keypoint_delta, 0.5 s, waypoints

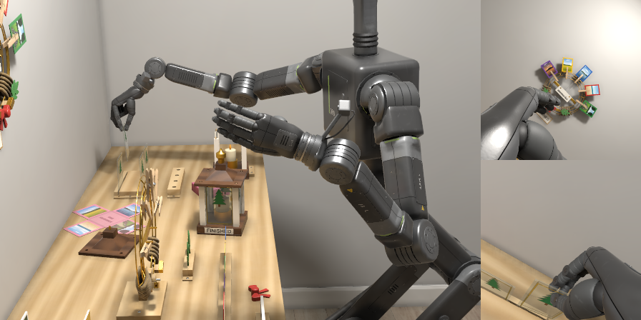R -396 562 2042, -3 99 -15, -100 -4 -1, 0, tips 15 39 124, 24 51 126, 6 53 125, -10 43 56, -22 42 51. L -3 320 1262, -67 -17 73, 64 36 68, 96, tips 15 12 123, 21 -106 124, 4 -106 125, -13 -107 122, -28 -104 102. Base. Camera 752, -1 32 95, 100 2 0

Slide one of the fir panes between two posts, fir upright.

R584422516496501498496500499t502517493i497490496m500493497r500500500l500500500 L501500500499500500499499500 B500500500
